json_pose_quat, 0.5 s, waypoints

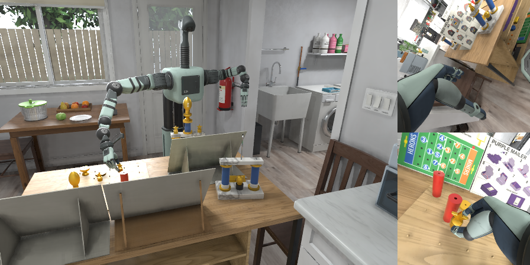R 421 -612 885, 24 39 -89, 85 -53 0, 12, tips 13 21 104, 13 53 105, 6 38 53, -8 36 47. L 218 400 1048, 0 1 -100, -77 64 0, 81, tips 13 10 103, 18 -89 104, 3 -90 105, -11 -90 102. Base. Camera 1616 -912 1507, -78 52 -34, 55 84 1
{"right": {"position": [0.421, -0.612, 0.885], "rotation": [0.114, -0.850, -0.472, -0.204], "gripper": 0.012, "thumb": [0.013, 0.021, 0.104], "index": [0.013, 0.053, 0.105], "middle": [0.006, 0.038, 0.053], "ring": [-0.008, 0.036, 0.047]}, "left": {"position": [0.218, 0.400, 1.048], "rotation": [0.004, -0.426, 0.905, 0.004], "gripper": 0.081, "thumb": [0.013, 0.010, 0.103], "index": [0.018, -0.089, 0.104], "middle": [0.003, -0.090, 0.105], "ring": [-0.011, -0.090, 0.102]}, "base": [0.000, 0.000, 0.000]}

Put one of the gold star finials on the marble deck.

{"right": {"position": [0.469, -0.597, 1.032], "rotation": [0.067, -0.930, -0.284, -0.222], "gripper": 0.000, "thumb": [0.014, 0.032, 0.102], "index": [0.015, 0.043, 0.102]}, "left": {"position": [0.217, 0.400, 1.048], "rotation": [0.004, -0.426, 0.905, 0.003]}}
